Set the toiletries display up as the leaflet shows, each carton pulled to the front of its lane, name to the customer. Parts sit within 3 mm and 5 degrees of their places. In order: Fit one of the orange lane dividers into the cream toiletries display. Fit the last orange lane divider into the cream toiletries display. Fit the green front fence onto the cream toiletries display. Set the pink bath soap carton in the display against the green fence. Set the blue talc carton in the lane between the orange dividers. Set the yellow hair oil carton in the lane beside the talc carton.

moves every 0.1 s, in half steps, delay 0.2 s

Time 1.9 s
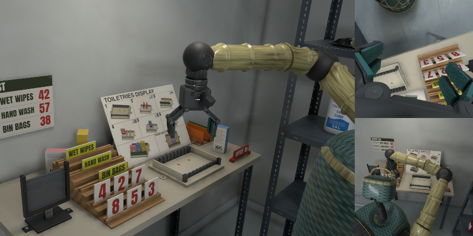C520 R518599485500600500403500477112e626548538

hold
B499500504
B496500515
B492500529
R497500494 B488500543
B484499555
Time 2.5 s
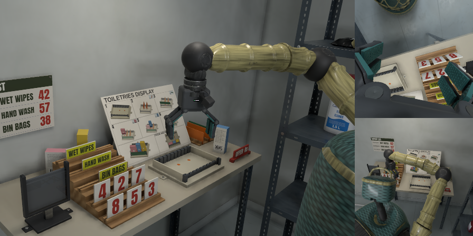C520 R516599481500600500403500474112e624548537

B481499564
B480499569
R500500498 B479499573
B479499574
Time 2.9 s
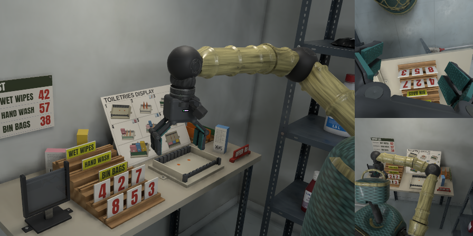C520 R506599454500600500409500458112e605548529

B479499572
B481499566
B484499557
B487499545
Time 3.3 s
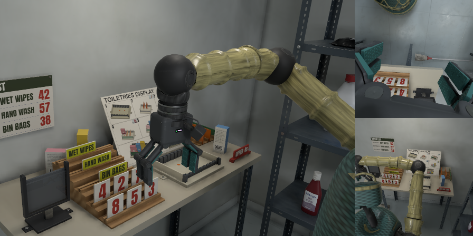C520 R502599418500600500420500439112e582548513

R501500504 B490500531
B494500517
R501498506 B502500505
B515500499
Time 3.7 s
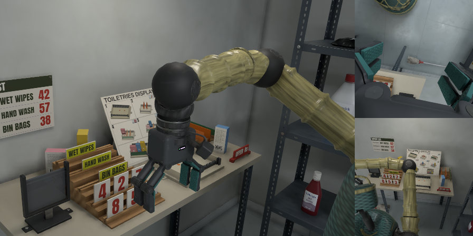C520 R503599398500600500428500430112e569548500

B529500498
B542500497
R498502500 B552500497
B557500497
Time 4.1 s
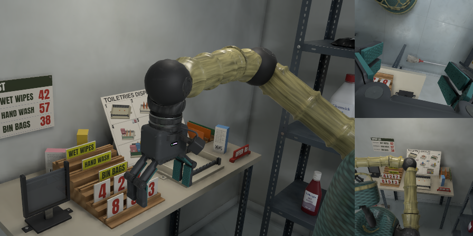C520 R497599404500600500429500430112e564548504

B557499497
R500500500 B551499497
B542500500
B530500501
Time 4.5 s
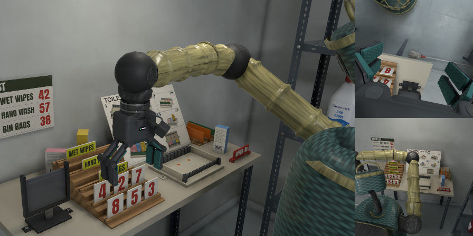C520 R480599423500600500428500431112e549548521

B514500499
hold
hold
hold
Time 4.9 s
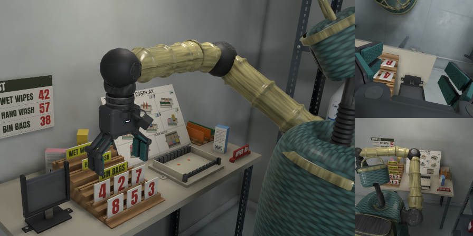C520 R473599431500600500428500431112e540548531

hold
hold
hold
Re506488497 B500500500
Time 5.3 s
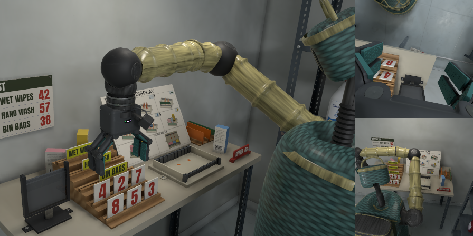C520 R473599431500600500428500431112e540548531

Re518460487
Re529440480
Re535434475
Re535436473
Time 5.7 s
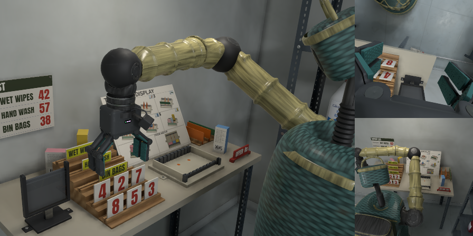C520 R473599431500600500428500431112e542544530

Re534438469
Re536440467
Re535444463
Re533446461
